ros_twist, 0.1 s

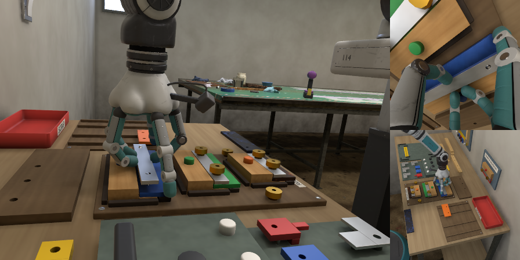R 639 88 28, 0 -8 -100, 100 2 0, 23, tips 0 -20 133, 93 -31 143, 11 15 134, -12 16 134, -97 -32 142. Base. Camera 672 543 195, -24 -94 -23, -97 23 8

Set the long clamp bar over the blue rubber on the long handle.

twist: {linear: {x: 0.000, y: 0.000, z: 0.000}, angular: {x: 0.00, y: 0.00, z: 0.00}}
gripper: {position: 0.008}
thumb: {thumb_x: 0.000, thumb_y: -0.014, thumb_z: 0.011}
index: {index_x: 0.000, index_y: 0.000, index_z: 0.000}
middle: {middle_x: -0.004, middle_y: 0.011, middle_z: 0.007}
ring: {ring_x: -0.003, ring_y: 0.014, ring_z: 0.011}
little: {little_x: 0.011, little_y: 0.002, little_z: 0.006}
cmd_vel: {linear: {x: 0.000, y: 0.000}, angular: {z: 0.00}}
